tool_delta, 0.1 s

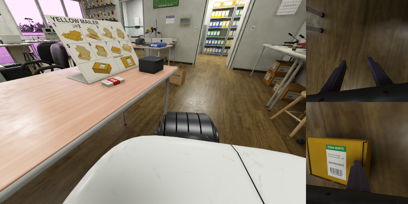R -186 914 234, -27 93 26, 59 37 -71, 0. L -172 826 -407, -33 91 23, 91 38 -16, 60. Base. Head -80 32. Camera 1002, 0 53 85, 100 0 0

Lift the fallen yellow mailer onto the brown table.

R505506503498501500500 L500500500 B448500500
